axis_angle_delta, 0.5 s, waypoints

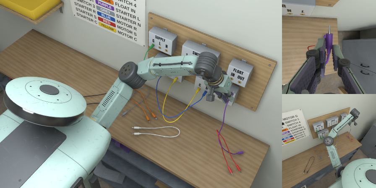R 663 -422 400, 35 -37 -86, -6 -93 37, 11. Base. Camera -202 -593 1410, 52 37 -77, 56 -83 -1

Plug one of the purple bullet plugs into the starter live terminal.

position: -0.4 0.5 4.5; rotation: -0.59 -0.02 0.81 4.6; gripper: 0.0
base: -0.1 0.0 0.0
